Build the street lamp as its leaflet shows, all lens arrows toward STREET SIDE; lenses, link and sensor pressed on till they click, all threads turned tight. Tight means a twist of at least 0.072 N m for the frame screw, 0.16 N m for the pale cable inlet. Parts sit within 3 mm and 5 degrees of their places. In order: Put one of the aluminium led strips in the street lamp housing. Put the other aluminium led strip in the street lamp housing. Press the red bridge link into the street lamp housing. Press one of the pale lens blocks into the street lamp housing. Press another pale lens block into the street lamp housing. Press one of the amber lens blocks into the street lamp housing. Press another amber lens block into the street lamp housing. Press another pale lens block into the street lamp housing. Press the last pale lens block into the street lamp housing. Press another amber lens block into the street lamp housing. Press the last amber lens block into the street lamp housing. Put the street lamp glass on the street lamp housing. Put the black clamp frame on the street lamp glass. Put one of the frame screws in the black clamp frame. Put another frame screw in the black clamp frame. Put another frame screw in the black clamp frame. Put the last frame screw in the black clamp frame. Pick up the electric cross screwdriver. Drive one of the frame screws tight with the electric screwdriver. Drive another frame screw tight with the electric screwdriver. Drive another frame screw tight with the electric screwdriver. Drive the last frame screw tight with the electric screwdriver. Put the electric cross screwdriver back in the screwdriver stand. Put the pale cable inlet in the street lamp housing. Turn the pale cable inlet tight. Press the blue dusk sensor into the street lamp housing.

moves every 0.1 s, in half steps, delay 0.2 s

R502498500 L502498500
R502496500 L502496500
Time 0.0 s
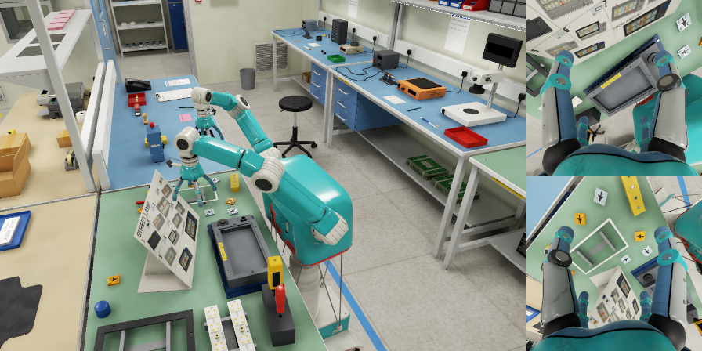C532 R431693637500600500540500409126t500427623i572500623m500572623r428500623e463675691 L433692533499600500461500592126t500573623i573500623m500427623r427500623e499665518

R502490500e502492500 L502488500e499496496
R504482501e504484501 L502482502e497490493
R504474501e504478503 L502474500e497482493
R502470500e502472500 L504468501e499478496
R502464502e502466500 L502462500e498472498
R502456500e502460500 L502456502e496468499
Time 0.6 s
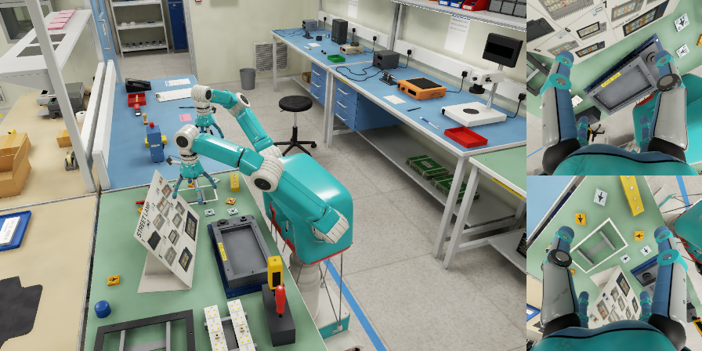C532 R431690637500600500540500409126t500427623i572500623m500572623r428500623e464672691 L433689533499600500461500592126t500573623i573500623m500427623r427500623e498663517

R502450500e502456500 L502450502e496466501
R502446500500500502500e502454498 L502446500e493470507
R502444500e501454496 L500444500e491474513
R502448500e500454498 L502448500e493470513
R500450500e500454498 L502450502e494470511
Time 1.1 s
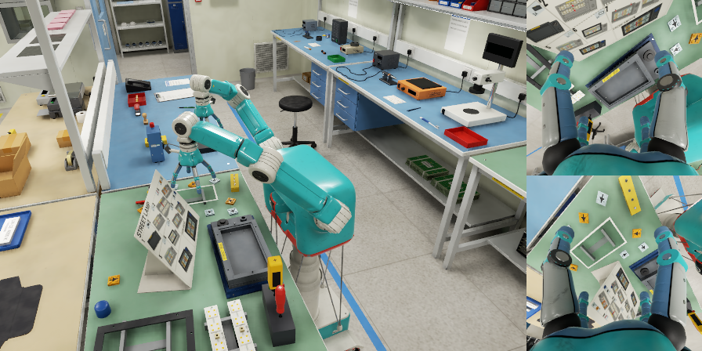C532 R431678637500600500540500409126t500427623i572500623m500572623r428500623e464661691 L434677534499600500461500592126t500573623i573500623m500427623r427500623e497655517

R502452500e502456498 L500452500e496466507
R502452500e502454500 L500452500e496468509
R502452500e502456500 L500452500e496466509
R502454500e500456500 L502454502e496466509
R500454502e500456498 L502452502e496468511
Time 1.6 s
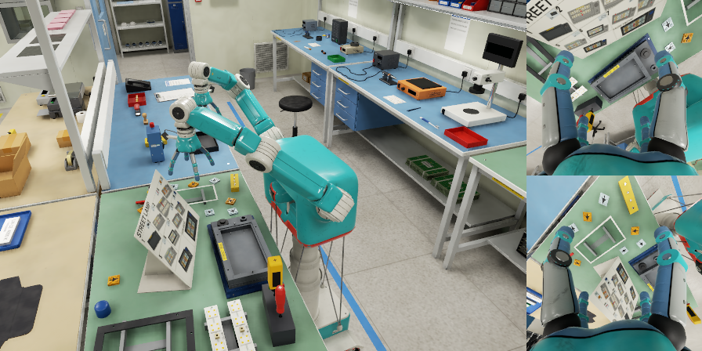C532 R431665637499600500540500409126t500427623i572500623m500572623r428500623e464648691 L434664533499600500461500592126t500573623i573500623m500427623r427500623e495647520

R500452500e500454498 L500450500e498464508
R502450500e500454498 L500450500e501458504
R502450500e500454498 L500450500e502456500
R502450500e500454498 L500450502e502456500
R502454500e500456500 L500454502e502456500
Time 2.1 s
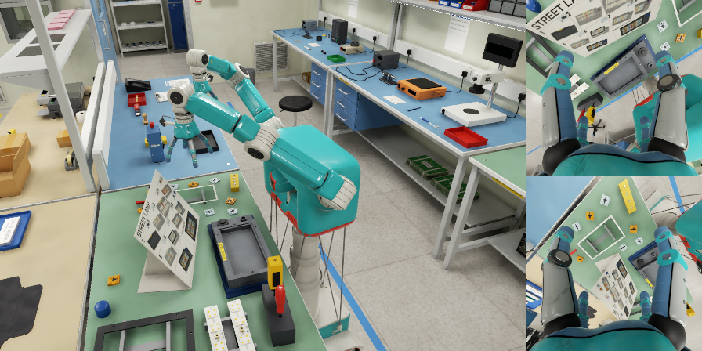C532 R431653637499600500540500409126t500427623i572500623m500572623r428500623e464636690 L434652533499600500461499592126t500573623i573500623m500427623r427500623e494637523

R502454500e502456500 L500452500e502456498
R502452500e502454500 L502446500500500500500e504452499
R502450500e500454498 L504444503e504452499
R502452500e500454498 L504444503498500500500e504452501
R500452502e500454498 L502446502e504452501
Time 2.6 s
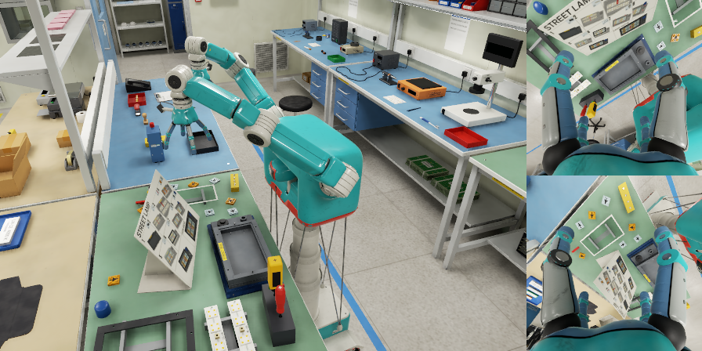C532 R431641637499600500540500409126t500427623i572500623m500572623r428500623e465623690 L434639534499600500461499592126t500573623i573500623m500427623r427500623e495624523

R500452500e500454498 L502448502e502454498
R502454500e500454500 L502450500e502454498
R502452500500500498500e500454498 L500448500500500500500e502454498
R502450500e500454498 L500446502e502454498
R502452500500500500500e500456500 L502450502e502454498
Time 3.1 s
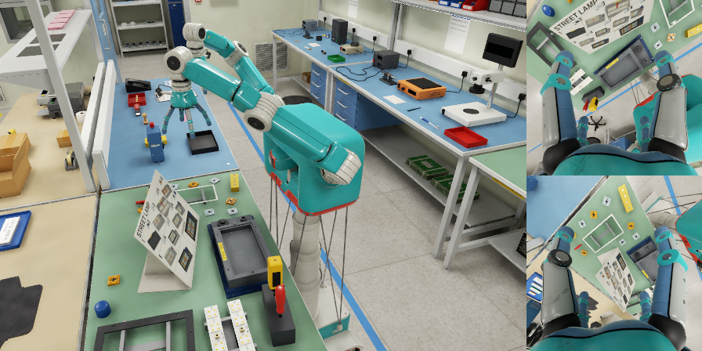C532 R431628637499600500540500409126t500427623i572500623m500572623r428500623e465611690 L434626534498600499461500592126t500573623i573500623m500427623r427500623e496611524

R502452500e500456500 L502448500e502454498
R502452500e500456500 L502450500e502454498
R502452500e502454500 L502450502e500454498
R502452500e502454500 L500450502e500454498
R502450500e500456500 L500450500e500454498
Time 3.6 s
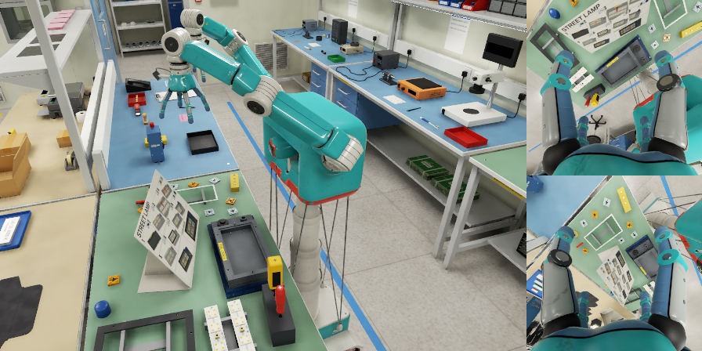C532 R431617637500600500540500408126t500427623i572500623m500572623r428500623e464598690 L435614534497600500461499592126t500573623i573500623m500427623r427500623e496599524

R502454500e500456500 L500452500e500454498
R502460500e502458502 L502458500e498456498
R502466502e501462504 L502464502e505452487
R502472502e502472502 L502472502e504462489
R502478500e500482502 L502478500e501476496
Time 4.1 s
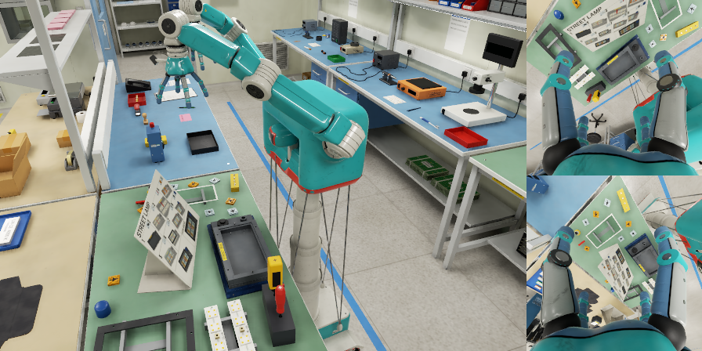C532 R431604637500600500540500409126t500427623i572500623m500572623r428500623e465586690 L435601534498600500461500592126t500573623i573500623m500427623r427500623e496587523

R502486500e500490500 L502486500e500490500
Le500496500
hold
hold
hold
